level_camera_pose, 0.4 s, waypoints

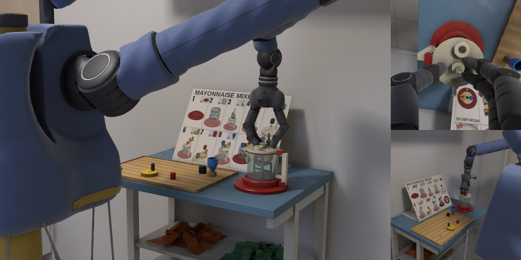R 222 362 1695, -2 100 1, -90 -3 43, 30, tips 0 -29 177, 15 24 178, -15 24 178. Camera 514, 0 19 98, 100 0 0
R556591674498600501410497543030t500500500i500500500m500500500

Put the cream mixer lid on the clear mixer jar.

R555590674497600501410497543028t500503500
